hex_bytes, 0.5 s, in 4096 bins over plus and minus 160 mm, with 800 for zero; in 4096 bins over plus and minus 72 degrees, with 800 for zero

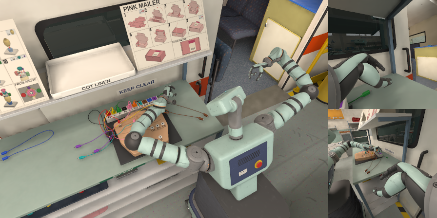R 539 897 999, -28 64 -71, -93 0 37, 16, tips 13 19 104, 13 59 105, 5 37 62. L 53 985 981, 62 59 51, 23 48 -84, 16, tips 13 -19 105, 13 -59 105, 5 -37 62. Base. Camera 1096, -1 76 65, 100 2 0

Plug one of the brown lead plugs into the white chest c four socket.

7FD7FD7FF800800800CC3800800800800800800800800800AA4B9996652A985878CE6800800800800800800800800800800800800
